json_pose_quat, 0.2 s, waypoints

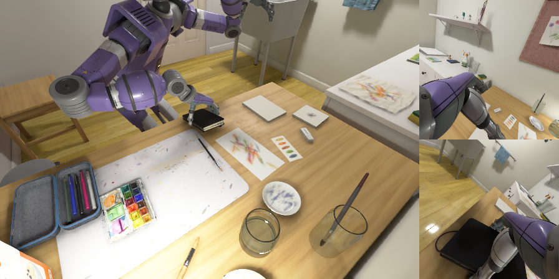R 348 -232 38, 9 -4 -99, 59 81 2, 96, tips 16 -13 122, 22 104 125, 4 97 125, -13 98 122. L 470 55 357, 23 -76 -60, -97 -20 -11, 96, tips 15 12 123, 21 -106 124, 4 -106 125, -13 -107 122. Camera 568 -863 567, -21 68 -70, 95 30 1
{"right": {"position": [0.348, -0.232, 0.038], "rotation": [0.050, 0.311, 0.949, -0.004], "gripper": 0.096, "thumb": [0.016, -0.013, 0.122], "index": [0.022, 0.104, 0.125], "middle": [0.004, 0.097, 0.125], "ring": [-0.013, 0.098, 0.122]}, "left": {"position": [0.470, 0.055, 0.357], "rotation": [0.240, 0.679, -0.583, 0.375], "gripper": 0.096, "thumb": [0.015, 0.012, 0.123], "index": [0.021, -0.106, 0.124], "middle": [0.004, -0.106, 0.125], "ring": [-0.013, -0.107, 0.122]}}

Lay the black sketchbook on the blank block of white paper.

{"right": {"position": [0.368, -0.210, 0.039], "rotation": [0.054, 0.315, 0.947, -0.005], "gripper": 0.083, "thumb": [0.013, -0.007, 0.123], "index": [0.022, 0.097, 0.127], "middle": [0.004, 0.092, 0.125], "ring": [-0.013, 0.095, 0.123]}}
